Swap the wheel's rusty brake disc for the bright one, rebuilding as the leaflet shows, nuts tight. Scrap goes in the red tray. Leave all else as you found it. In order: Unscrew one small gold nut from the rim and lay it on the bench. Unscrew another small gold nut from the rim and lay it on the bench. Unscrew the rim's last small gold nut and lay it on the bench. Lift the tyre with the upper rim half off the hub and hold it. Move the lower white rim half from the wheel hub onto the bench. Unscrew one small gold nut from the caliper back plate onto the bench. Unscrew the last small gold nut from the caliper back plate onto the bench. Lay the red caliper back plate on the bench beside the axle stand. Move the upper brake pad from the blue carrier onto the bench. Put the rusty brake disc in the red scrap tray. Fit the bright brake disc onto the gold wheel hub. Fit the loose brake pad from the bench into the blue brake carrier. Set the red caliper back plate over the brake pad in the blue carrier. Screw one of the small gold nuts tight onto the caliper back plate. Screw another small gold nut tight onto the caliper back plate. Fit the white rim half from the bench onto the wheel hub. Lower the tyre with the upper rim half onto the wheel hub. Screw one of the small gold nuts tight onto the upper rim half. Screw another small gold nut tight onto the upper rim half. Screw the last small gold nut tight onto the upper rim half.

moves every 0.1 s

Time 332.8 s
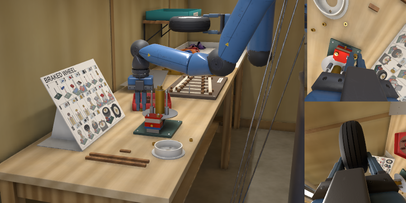C515 R562535736401500516500600500067e612561651 L488606609500600500400500500012e557553568

L513496511500462500500
L511497510501468500500
L509498508501474500500
L507499506500481500500
L506499504500487500500
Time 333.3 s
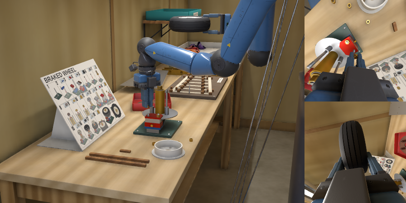C515 R562535736401500516500600500067e612561651 L494605614500600500415500447012e559554569

hold
L501500499500498500500
hold
L500499499
hold
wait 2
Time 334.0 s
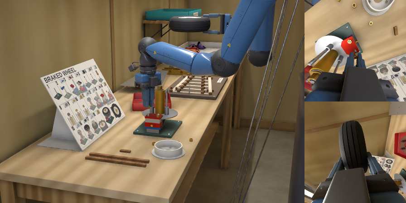C515 R562535736401500516500600500067e612561651 L494605614500600500419500442012e560554569

L501504499
L500509499
L500511499
L500509500
L501508499
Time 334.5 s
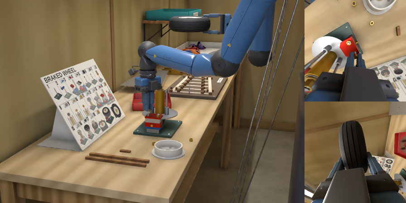C515 R562535736401500516500600500067e612561651 L494609614500600500418500442012e560554569

L501507499
L501506499
L500506499500504500500
L500504499500523500500
L500500499501544500500
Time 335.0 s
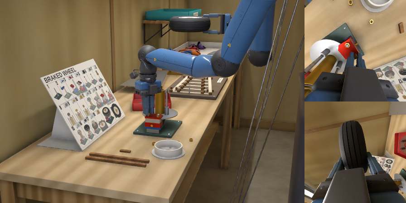C515 R562535736401500516500600500067e612561651 L494613614500600500411500455012e560554569

L500500499500553500500
L500500499500554500500
L501500499500555500500
L501500499500555500500
L501500499500555500500
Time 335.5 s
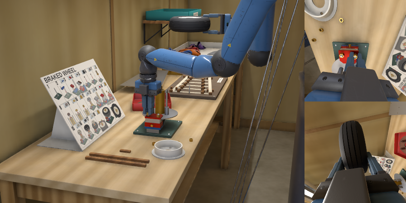C515 R562535736401500516500600500067e612561651 L494613614500600500415500553012e560554569

L501500499500555500500
L501500499500555500500
L501500499500555500500
L501500499500555500500
L501500499500555500500
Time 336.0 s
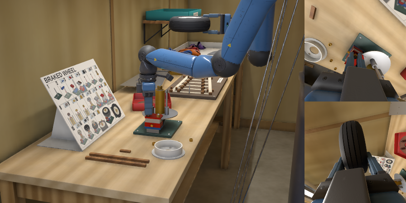C515 R562535736401500516500600500067e612561651 L494613614500600500503500600012e560554568

L500500499500555500500
L500500499500555500500
L500500499500555500500
L500500499500555500500
L500500499500555500500
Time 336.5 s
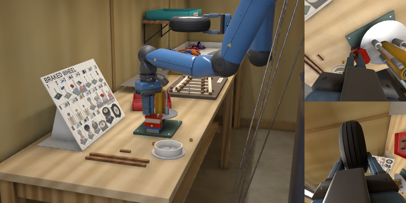C515 R562535736401500516500600500067e612561651 L494613614500600500588500548012e560554569

L500500499500555500500
L500500499500554501500
L500500499500555501500
L500500499500555500500
L500500499500555500500
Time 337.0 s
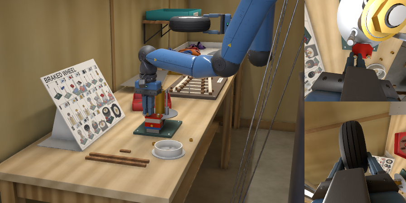C515 R562535736401500516500600500067e612561651 L494613614500600500586500449012e560554569

L500500499500555500500
L500500499500555500500
L500500499500555500500
L500500499500551500500
L500500499500532500500
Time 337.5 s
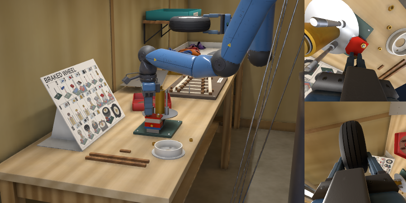C515 R562535736401500516500600500067e612561651 L494613614500600500502500400012e560554569

hold
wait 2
L500500499500500500510
L500500499500500500506
hold
hold
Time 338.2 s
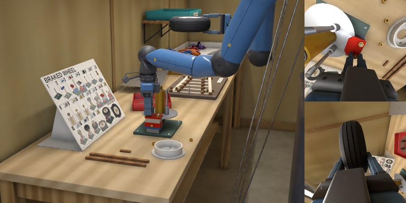C515 R562535736401500516500600500067e612561651 L494613614500600500492500400018e560554569

hold
hold
L501500500
L501502500
L501502499501488500500
L501501499501467500500
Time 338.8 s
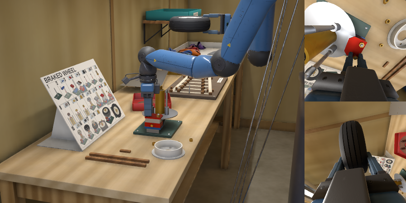C515 R562535736401500516500600500067e612561651 L494614614500600500499500400018e560554569

L501500499500452500500
L501499499500447500500
L500499499500447500500
L500500499500447500500
L501500500500447500500
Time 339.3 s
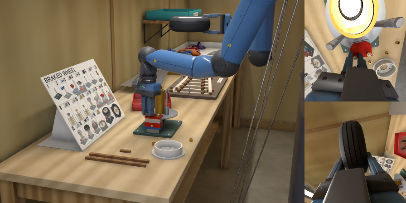C515 R562535736401500516500600500067e612561651 L494614614500600500582500442018e560554568

L501499500500447500500
L500499499500447500500
L500499499500447500500
L501500499500447500500
L501500499500447500500
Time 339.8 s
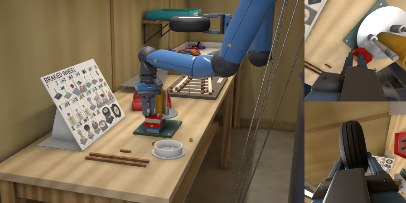C515 R562535736401500516500600500067e612561651 L494614615500600500593500538018e560554569

L501499499500447500500
L500499499500447500500
L500499499501447500500
L500499499501446500500
L501500499500446500500
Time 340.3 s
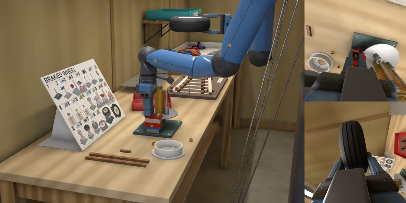C515 R562535736401500516500600500067e612561651 L494614614500600500517500598018e560554568

L501500499500447500500
L501499500500447500500
L500499500500447500500
L500499499501447500500
L500500499501447500500
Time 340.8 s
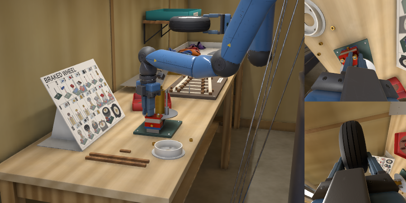C515 R562535736401500516500600500067e612561651 L494614615500600500426500567018e560554569

L501500499500447500500
L501499499500447500500
L501499499500447500500
L500499499500447500500
L500499499500459500500
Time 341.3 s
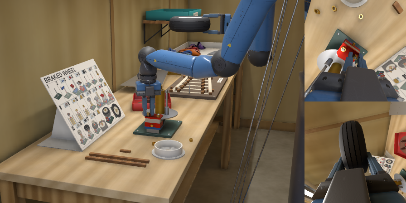C515 R562535736401500516500600500067e612561651 L494614614500600500404500473018e560554569

L501500499500480500500
L501500499
hold
L500499500500500500482
hold
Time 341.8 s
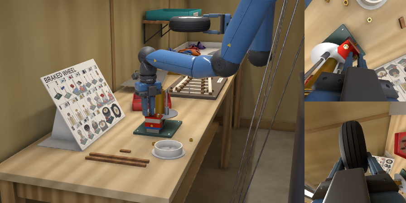C515 R562535736401500516500600500067e612561651 L494614615500600500410500457018e560554569

hold
hold
hold
hold
L501499499500513500500
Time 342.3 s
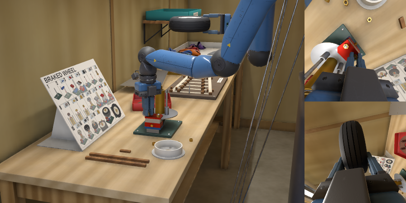C515 R562535735401500516500600500067e612561651 L494614615500600500409500459012e560554569

L501499499501534500500
L501499499501548500500
L501499499500552501500
L501499499500553501500
L500499499500553500500
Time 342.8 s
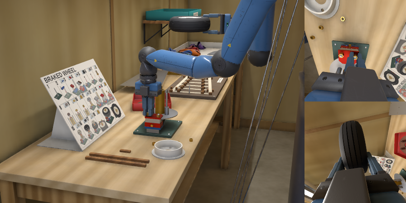C515 R562535736401500516500600500067e612561651 L494614615500600500412500547012e560554569

L500499499500553500500
L500499499500553500500
L500499499500553500500
L500499499500553500500
L500499499500553500500
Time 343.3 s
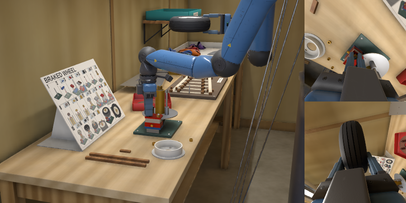C515 R562535736401500516500600500067e612561651 L494614614500600500492500600012e560554569

L500499499500553500500
L500499500500554500500
L500499500500554500500
L500499500500553500500
L501499500500553500500
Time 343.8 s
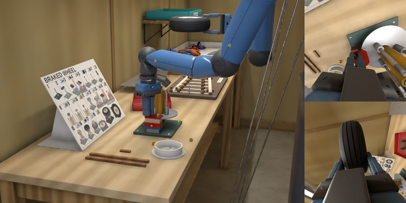C515 R562535735401500516500600500067e612561651 L494614614500600500580500560012e560554569

L501499500500553500500
L501499500500553500500
L501499500500553500500
L501499500500553500500
L501499500500553500500
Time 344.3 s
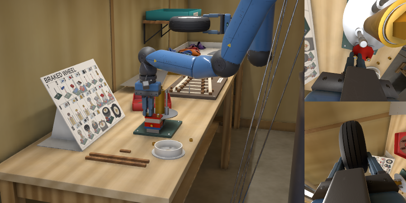C515 R562535735401500516500600500067e612561651 L494614614500600500593500464012e560554569

L501499500500553500500
L501499500500554500500
L502499500500554500500
L502499500500553500500
L502499500500553500500
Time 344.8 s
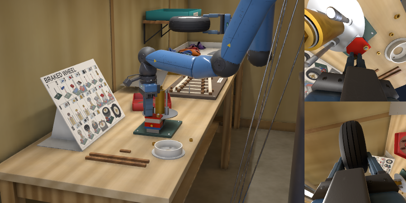C515 R561535735401500516500600500067e612561651 L494614614500600500519500402012e560554569

L502498500500541500500
L502498499500520500500
hold
hold
L501498500500500500510
L501498500500500500506
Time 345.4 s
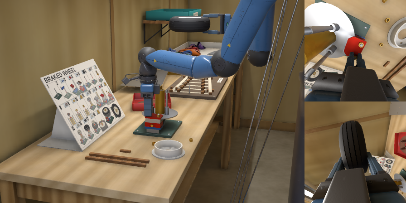C515 R562535735401500516500600500067e612561651 L494614614500600500492500400012e560554569

hold
hold
L501499499500496500500
L501500499500477500500
L501500499500458500500
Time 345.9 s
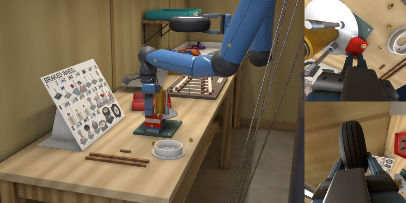C515 R562535736401500516500600500067e612561651 L494614615500600500515500401018e560554569

L500500499500449500500
L500500498500447500500
L501499499500447500500
L501499499500447500500
L501499499500447500500
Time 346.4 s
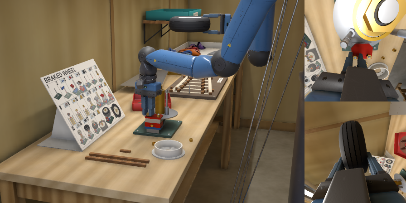C515 R562535736401500516500600500067e612561651 L494614614500600500591500459018e560554569

L500500499500447500500
L500500499500447500500
L500499499500447500500
L501499499500447500500
L501499499500446500500
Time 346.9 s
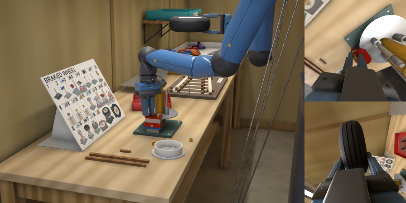C515 R562535736401500516500600500067e612561651 L494614614500600500583500556018e560554569

L501500499500446500500
L500500500500447500500
L500499500500447500500
L500499499500447501500
L501499499500447501500
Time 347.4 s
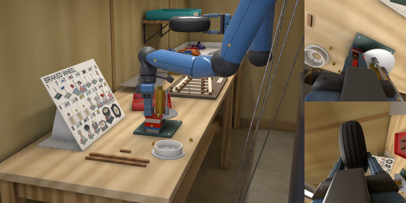C515 R562535736401500516500600500067e612561651 L494614614500600500497500600018e560554569

L501499499501447500500
L501499499501447500500
L500500499500447500500
L500500499500447500500
L500499499500447500500
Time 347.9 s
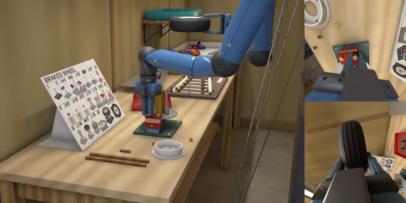C515 R562535736401500516500600500067e612561651 L494614614500600500414500551018e560554569

L501499499500447500500
L501500499500447500500
L501500499501447500500
L500499500501451500500
L500499500500469500500
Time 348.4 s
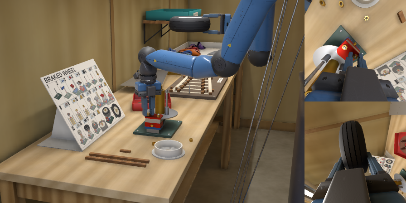C515 R562535736401500516500600500067e612561651 L494614615500600500408500461018e560554568

hold
L501499499500498500500
L501499499500500500482
hold
hold
hold
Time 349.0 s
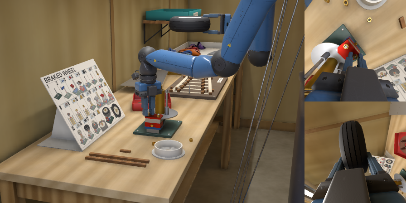C515 R562535736401500516500600500067e612561651 L494614614500600500410500457014e560554569

hold
hold
L500500499500504500500
L500500499500522500500
L500500499500542501500
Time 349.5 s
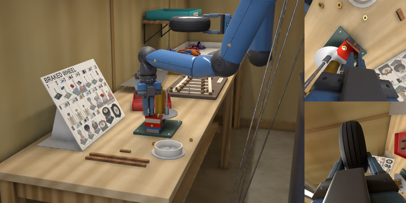C515 R562535736401500516500600500067e612561651 L494614614500600500402500479012e560554569

L500500499500551501500
L500500499500553500500
L500500499500553500500
L500500499500553500500
L500499499500553500500
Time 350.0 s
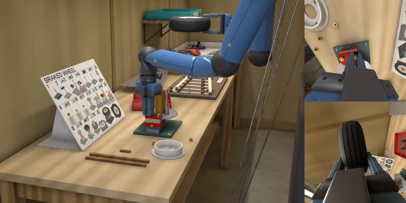C515 R562535736401500516500600500067e612561651 L494614614500600500430500571012e560554569

L500499499500553500500
L500499499500553500500
L500499499500553500500
L500499500500554500500
L500499500500554500500
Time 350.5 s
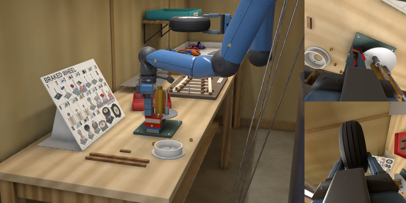C515 R562535735401500516500600500067e612561651 L494614614500600500523500597012e560554569

L500499500500553500500
L500499500501553500500
L500499500500553500500
L500499499500553500500
L500499500500553500500
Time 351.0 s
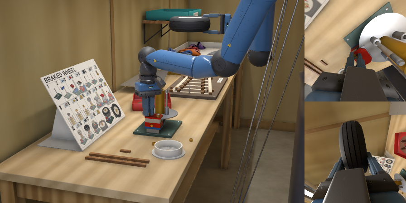C515 R562535735401500516500600500067e612561651 L494614614500600500594500533012e560554569

L501499500500553500500
L501499500500553500500
L501499500501553500500
L501499500500553500500
L501499500500553500500
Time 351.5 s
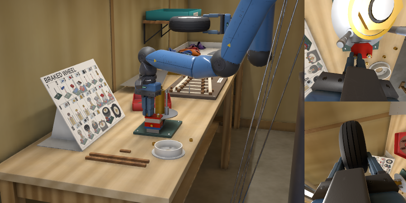C515 R562535735401500516500600500067e612561651 L494614614500600500579500438012e560554569

L501499499500554500500
L501499499500554500500
L501499499500553500500
L502499499500549500500
L502499499500531500500
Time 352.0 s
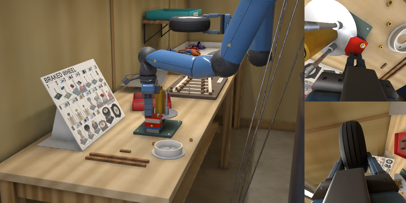C515 R562535736401500516500600500067e612561651 L494614614500600500496500400012e560554569

hold
hold
hold
L501499499500500500510
L501499499500500500506
hold
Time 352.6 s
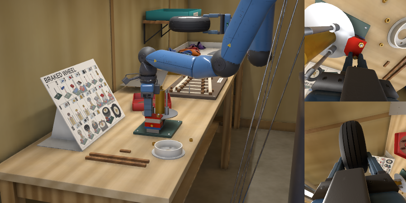C515 R562535736401500516500600500067e612561651 L494614614500600500492500400022e560554569

hold
L500499500500488500500
L500499500501467500500
L500499499501452500500
L501500499500447500500
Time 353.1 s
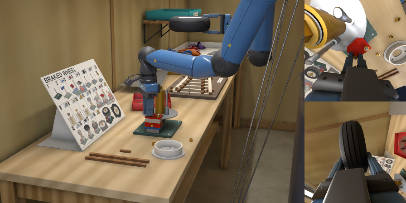C515 R562535736401500516500600500067e612561651 L494614614500600501544500410018e560554568

L501500499500447500500
L501499499500447500500
L500499499500447500500
L500499499500447500500
L500499499500447500500
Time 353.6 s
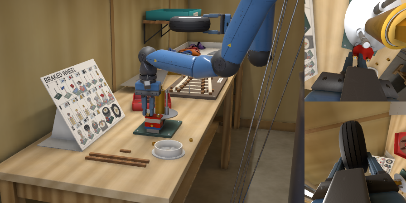C515 R562535736401500516500600500067e612561651 L494614614500600500599500489018e560554569

L501500499500447500500
L501500499500447500500
L501499499500447500500
L500499499501447500500
L500499500501447500500
